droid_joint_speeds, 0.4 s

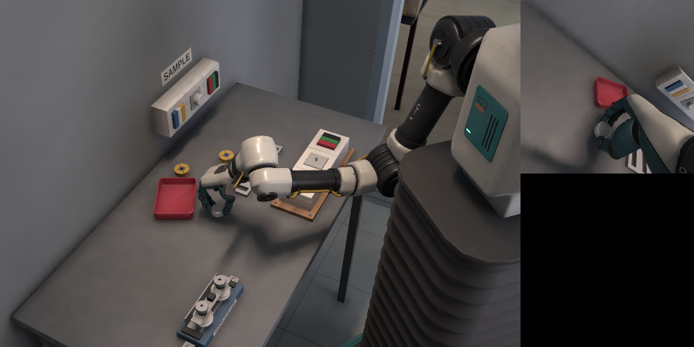R joints 10 4 95 -22 -78 44, 476 -323 43, 0 0 -100, 71 -70 0, 24, tips 15 26 124, 24 66 126, 6 65 125, -10 43 56, -22 42 51. Torso joints 440. Base. Camera 668 617 1042, -22 -70 -68, -95 30 0

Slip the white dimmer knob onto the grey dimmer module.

[-0.05, 0.01, 0.08, 0.01, -0.02, 0.00, 0.91, 0.000, 0.000, 0.000, 0.000, 0.000, 0.000, 0.000, 0.000, 0.000, 0.000, 0.000, 0.000, 0.000, 0.000, 0.000, 0.000, -0.079, -0.007, 0.003]
